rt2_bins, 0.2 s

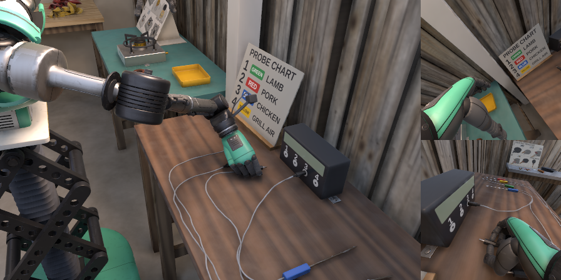R 585 -317 -3, 46 -9 -89, -19 -98 0, 2, tips 18 34 106, 19 57 107, 7 44 72, -10 40 64, -21 39 58. L 447 142 355, 0 0 -100, -100 0 0, 96, tips 15 12 123, 21 -106 124, 4 -106 125, -13 -107 122, -28 -104 102. Base. Camera 154 -983 621, 33 77 -55, 92 -39 0

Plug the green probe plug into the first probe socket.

0 128 128 133 128 128 128 254 128 129 128 128 126 128 128 128 127 128 128 127 128 129 127 128 128 128 128 128 128 0 128 128 128 128 128 128 128 128 128 128 128 128 128 128 128 128 128 128
